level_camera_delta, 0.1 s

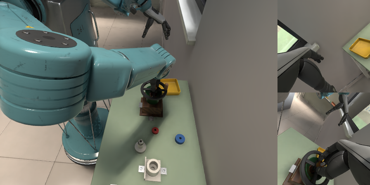R 71 445 441, 0 100 0, 29 0 96, 13, tips 15 32 124, 24 61 125, 6 60 125. L 92 403 750, 0 100 0, -100 0 7, 96, tips 15 12 123, 21 -106 124, 4 -106 125. Base. Camera 1387, 2 74 67, 100 -2 0

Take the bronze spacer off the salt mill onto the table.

R500488500500500500487t501515495i499492498m501492497 L500500500 B500500500
